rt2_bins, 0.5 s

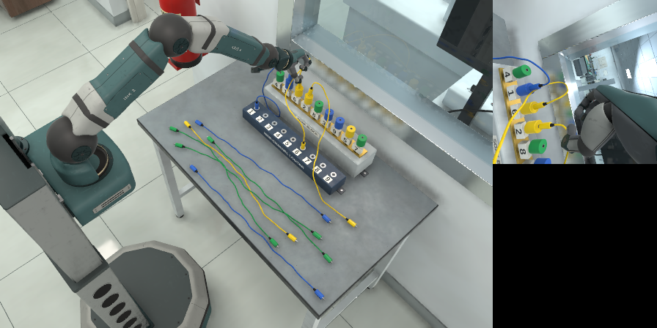R 805 -96 1065, 31 -39 -87, 92 36 16, 11, tips 18 29 107, 17 66 108, 6 44 74. Base. Camera -70 -766 2125, 38 42 -82, 73 -68 -1

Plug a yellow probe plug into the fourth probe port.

0 132 115 132 175 153 83 225 128 128 128 128 128 128 128 128 128 128 128 128
